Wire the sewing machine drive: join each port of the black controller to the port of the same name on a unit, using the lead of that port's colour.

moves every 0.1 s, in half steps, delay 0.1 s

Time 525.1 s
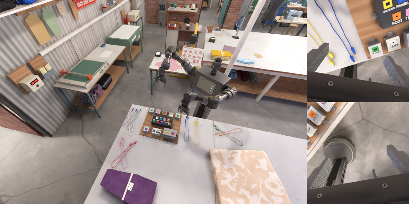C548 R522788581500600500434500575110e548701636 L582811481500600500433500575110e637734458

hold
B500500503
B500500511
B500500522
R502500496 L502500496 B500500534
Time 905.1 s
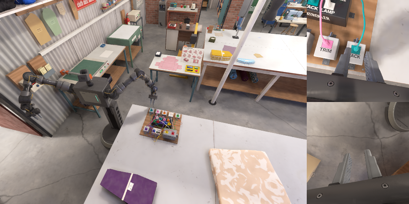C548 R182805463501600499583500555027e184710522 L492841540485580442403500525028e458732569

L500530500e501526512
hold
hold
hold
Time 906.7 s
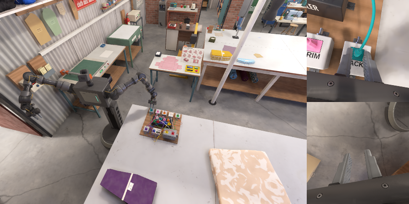C548 R182805463501600499583500555027e184710522 L490858535485581443403500525015e460747573

hold
hold
L500502500502502501500
L501508503
L501512503
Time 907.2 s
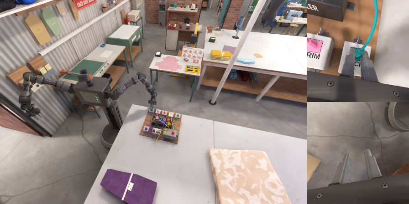C548 R182805463501600499583500555027e184710522 L490858535485581443403500526013e460747573

L501516503e500514504
L501518503e500514504
L501518503e500514504
L501520503e501514503
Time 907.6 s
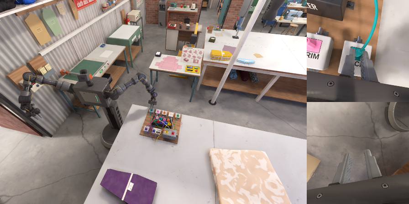C548 R182805463501600499583500555027e184710522 L490859535484580442404500526013e460749574

L501524503e502514501
L499526502e503512499
Le504510497
L499524502
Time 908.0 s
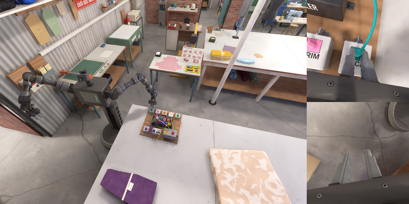C548 R181806463501600499583500555027e184710522 L490860535485579441403501526013e459750575

L506504501500500500500
R507496499
hold
hold
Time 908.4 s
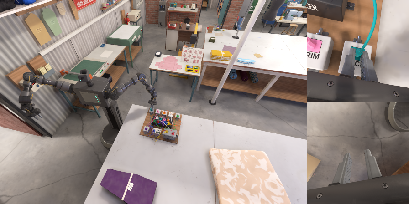C548 R182806463501600499583500555027e184710522 L491860535484579440404500526013e459751576

hold
R502498501
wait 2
L504500500
hold
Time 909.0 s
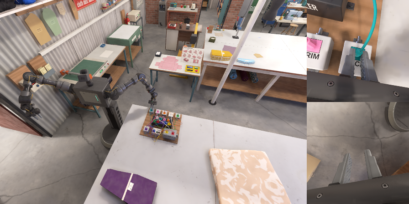C548 R182806463501600499583500555027e184710522 L491860535484579441404500526013e459751576

hold
hold
L504498500
L504496500
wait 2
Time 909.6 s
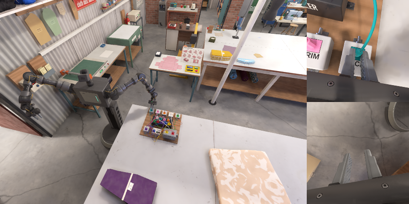C548 R182805463501600499583500555027e184710522 L491860535484579441404500526013e459750575

L504494500
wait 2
L504500500500500500515
L505500503
L508486511
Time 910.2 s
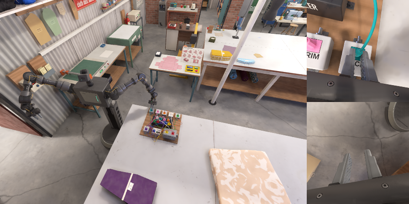C548 R182805463501600499583500555027e184710522 L491860535484580442404500526013e459750575

L508466520
L510436529
L511414534e479434501
L515396538501500498500e482418487
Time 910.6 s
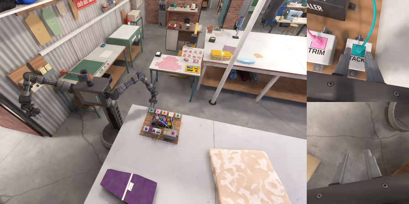C548 R182805463500600499583500555027e184710522 L492854538484580442404500526028e457745576

L521388541503500499540e488416474
L534388549505498498540e490426469
L545394559507498499540e493446472
L550404563510498498540e493464481
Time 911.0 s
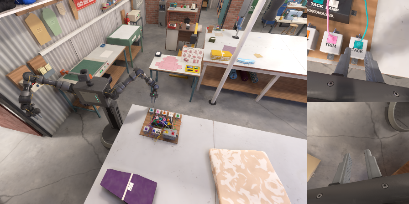C548 R182806463501600499583500555027e184710522 L496832546485581443403500526030e455729572

L545416559510498498500e496478489
L536438546e495492496
L525458532503498499500e499502502
L513480515
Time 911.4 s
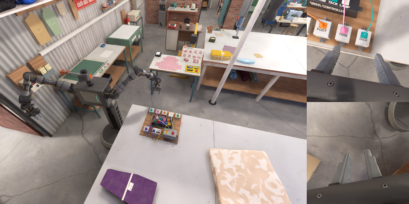C548 R182805463501600499583500555027e184710522 L505815558487585448403500525068e454724569

hold
L502500501500500500500
hold
hold
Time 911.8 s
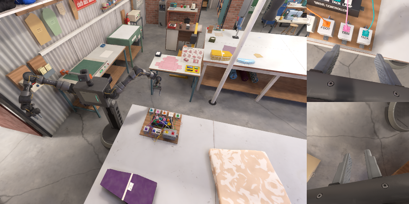C548 R182805463501600499583500555027e184710522 L507813560487585449403500524070e454724569

hold
hold
hold
hold
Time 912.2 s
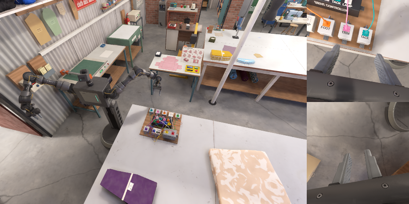C548 R182805463501600499583500555027e184710522 L507813560488585449403500524070e454724569

hold
hold
hold
hold
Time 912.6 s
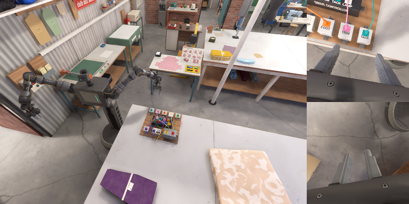C548 R182805463501600499583500555027e184710522 L507813560487585449403500524070e454724569

done
